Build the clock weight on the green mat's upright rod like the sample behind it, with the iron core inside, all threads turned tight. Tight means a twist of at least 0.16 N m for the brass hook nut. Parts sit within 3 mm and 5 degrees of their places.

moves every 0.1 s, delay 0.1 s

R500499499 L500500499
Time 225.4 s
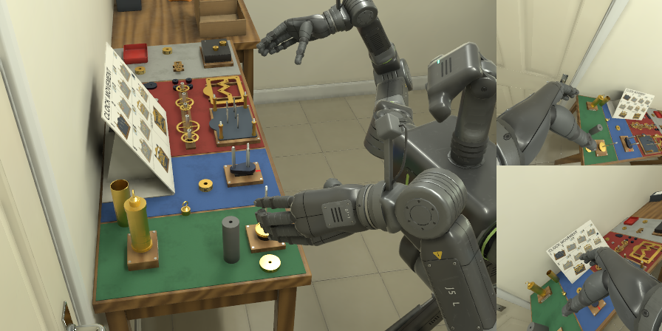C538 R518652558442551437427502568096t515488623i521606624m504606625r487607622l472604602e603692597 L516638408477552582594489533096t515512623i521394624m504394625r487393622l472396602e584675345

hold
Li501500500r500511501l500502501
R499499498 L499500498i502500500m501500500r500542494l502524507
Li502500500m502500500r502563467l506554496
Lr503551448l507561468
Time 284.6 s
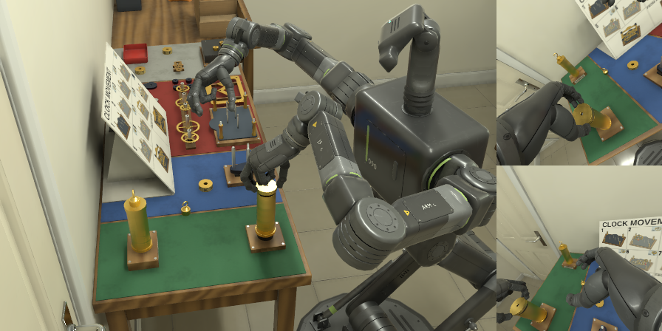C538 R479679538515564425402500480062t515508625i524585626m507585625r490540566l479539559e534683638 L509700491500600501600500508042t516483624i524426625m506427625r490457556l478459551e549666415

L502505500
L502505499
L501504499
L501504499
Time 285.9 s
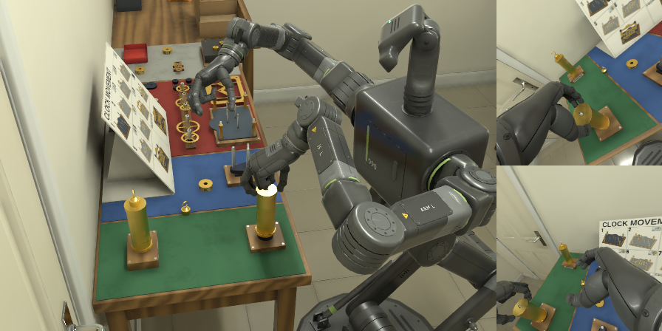C538 R479679538515564425402500480062t515508625i524585626m507585625r490540566l479539559e534683638 L509703491500600501600500508045t516486625i524425626m506425625r490457556l478459551e548668415

L502497499t500499500i500500499m500500499
L501491499t500505500i500494500m500494500r500501501l500501501
L500483500t500502500i500497500m500497500r500501502l500502502
L494479503501504500500t500506499i500492500m500492500r500502506l501502505
L487480506500508500500t499501500i500497500m500497500r500501504
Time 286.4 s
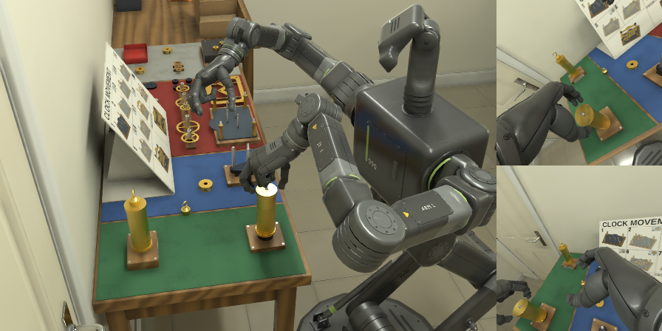C538 R479679538515564425402500480062t515508625i524585626m507585625r490540566l479539559e534683638 L509700491500600502600500509053t516489625i524420626m506421625r490458557l478460552e549667415

L475488511500515500500t499502500i500496500m500496500
L464494516500521501500t500498500i500501500m500501500r500500502l500500502
L454499521500528501500t500498500
L450500523500531501500t500497500i500502500m500502500r500501505l500500504e484512521
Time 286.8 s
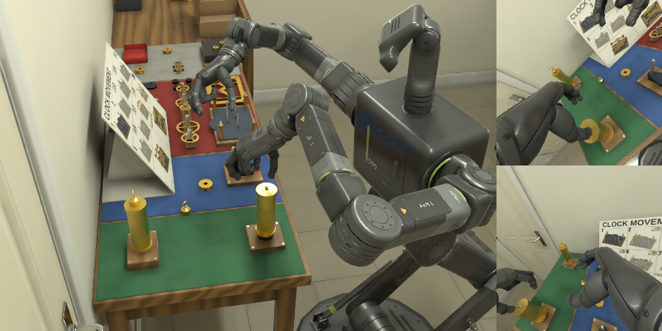C538 R479678538515564425402500480062t515508625i524585626m507585625r490540566l479539559e534683638 L500695496500600501600500491059t515490624i524416626m506417625r490459561l479461556e546667418

L447501524500532501500t500497500
L448501524500532501500t500491500i500504500m500504500r500500501l501500500
L449501524500532501500t500496500i500505500m500504500r500500501l500500501
L450501523500531501500t500495500i500503500m500503500r500499500l500500499e481501548
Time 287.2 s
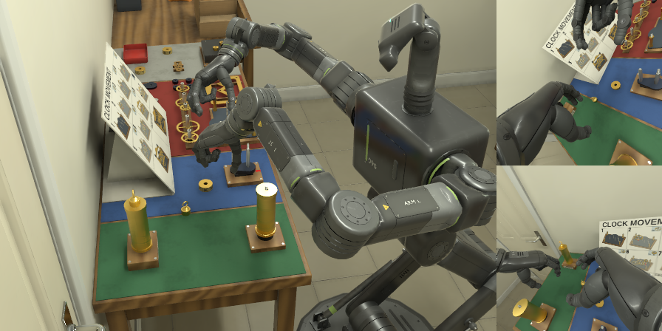C538 R479679538515564425402500480062t515508625i524585626m507585625r490540566l479539559e534683638 L480696505501600500588499452052t515486624i524419626m506419625r490460566l479461559e540672428

L456505521500527501500t500499500i500503500m500503500r500500501l500500501e486494548
L463511517500522501500t500496500m500502500e490493547
L475523512501516501500t499500500m500501500e493499534
L485533507501510501500t500497500i500502500m500502500e496505519
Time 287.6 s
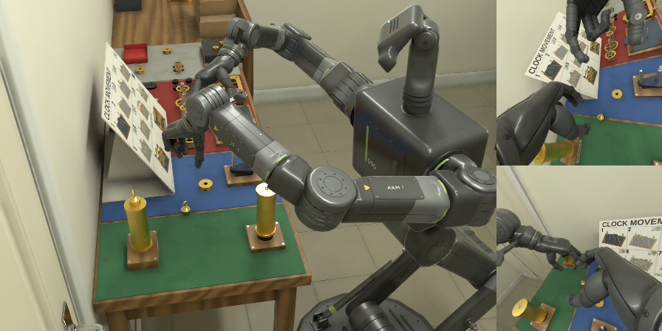C538 R479679538515564425402500480062t515508625i524585626m507585625r490540566l479539559e534683638 L463698513501600500564499423043t515481624i524423626m506424625r490460566l479461559e534671446

L494540502t500501500i500501500m500501500e499509502
L499542500500501501500
L502543499
L502542500
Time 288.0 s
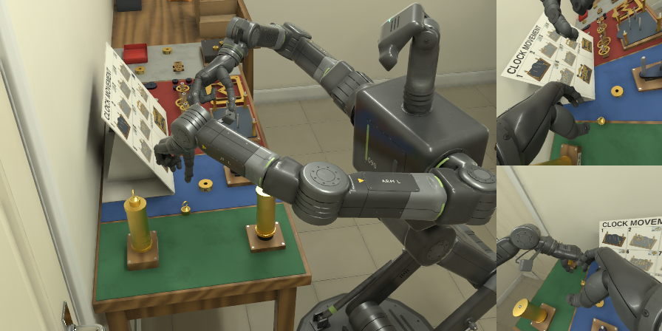C538 R479678538515564425402500480062t515508625i524585626m507585625r490540566l479539559e534682638 L458712515501600500557500418041t515481624i524425626m506425625r490460566l479461560e533674450

L501535500
L501526499
L502514499
L502506499
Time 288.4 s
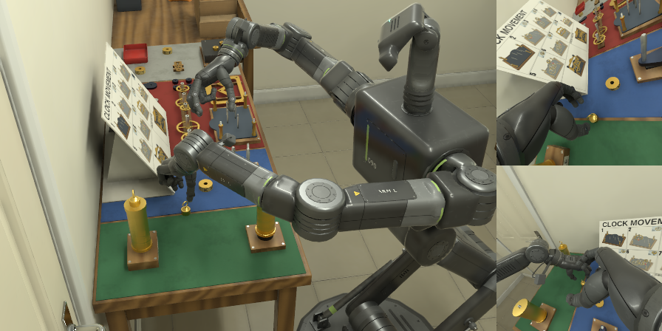C538 R479679538515564425402500480062t515508625i524585626m507585625r490540566l479539559e534682638 L458727515500600500557500418041t515481624i524425626m506425625r490460566l479461560e533682448

hold
hold
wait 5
L502498499
hold
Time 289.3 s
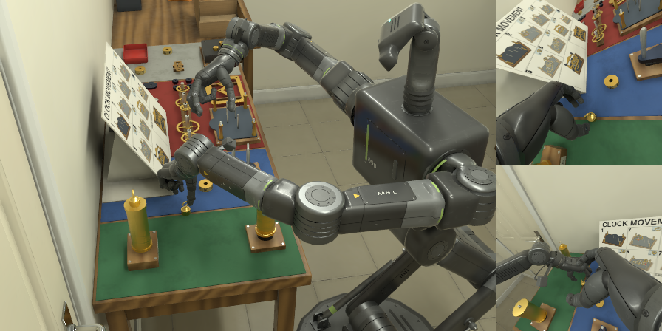C538 R479679538515564425402500480062t515508625i524585626m507585625r490540566l479539559e534682638 L458728515500600500557500418042t515481624i524425626m506425625r490460566l479461560e533683448

hold
hold
L502505500t500499500i500501500m500501500
L502512500t500495500i500503500m500502500l500500499
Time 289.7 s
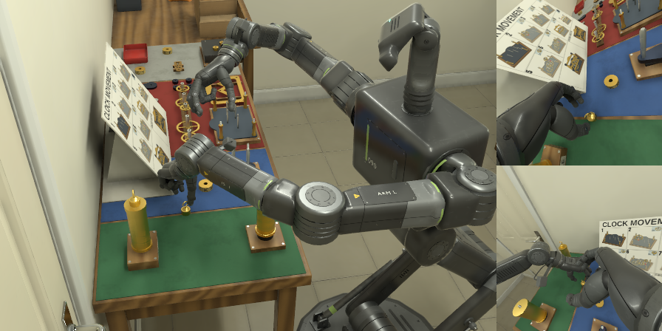C538 R479679538515564425402500480062t515508625i524585626m507585625r490540566l479539559e534682638 L459728515500600500557500418041t515481624i524425626m506425625r490460566l479461560e533683447

L503520499t500498500l501500500e500508499
L502523499t500496500i500503500m500502500
L502520499t501489498i499506499m500506499r500500498l500500498
L502514500t500496500i500504500m500504500r499500500l499500500
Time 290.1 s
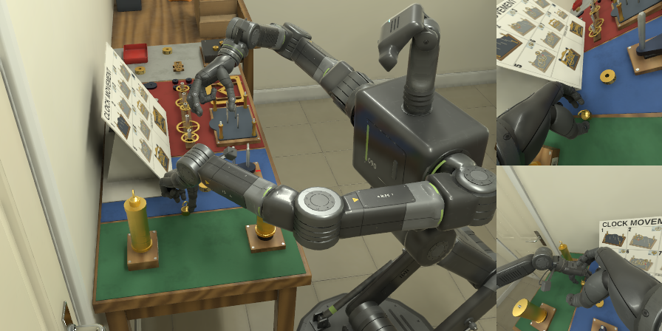C538 R479679538515564425402500480062t515508625i524585626m507585625r490540566l479539559e534683638 L459736515500600500557500418035t515477624i524428625m506427625r490460566l479461559e533686447

L502508499t500497500i500505500m500508500l500500501
L502505499t499499501i501504501m500503501r500500501
Lt500497500i500505500m500504500
Lt500496500i500505500m500504500
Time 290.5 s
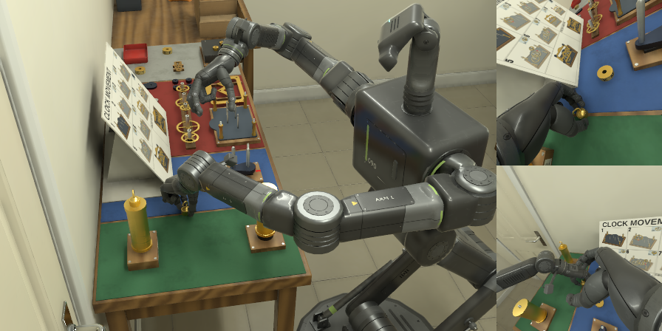C538 R479679538515564425402500480062t515508625i524585626m507585625r490540566l479539559e534683638 L459740515500600500557500418023t515472624i524434626m506434625r490460566l479461560e533689447

Lt500495499i500503499m500503499l500500499
Lt501487496i499506498m500506498r500500497l500500498
Lt502479493i498510497m500509496l501500497
L501498500t502482494i499509497r500500497
